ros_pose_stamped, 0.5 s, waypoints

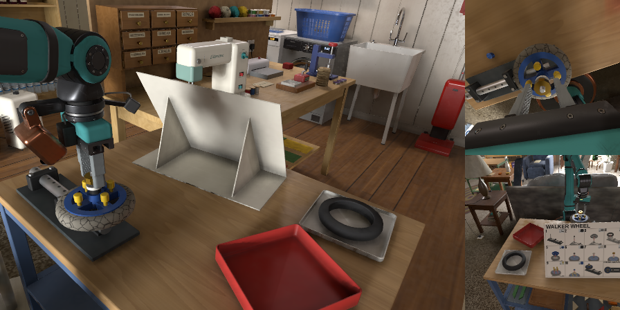R 382 247 147, 0 0 -100, 27 -96 0, 44. Camera 337 -352 488, 45 77 -45, 88 -47 7
pose: {position: {x: 0.3820, y: 0.2473, z: 0.1473}, orientation: {x: 0.991, y: 0.137, z: -0.002, w: 0.001}}
gripper: {position: 0.0443}

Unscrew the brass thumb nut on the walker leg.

pose: {position: {x: 0.3817, y: 0.2473, z: 0.1472}, orientation: {x: 0.900, y: -0.436, z: 0.001, w: 0.005}}
gripper: {position: 0.0449}
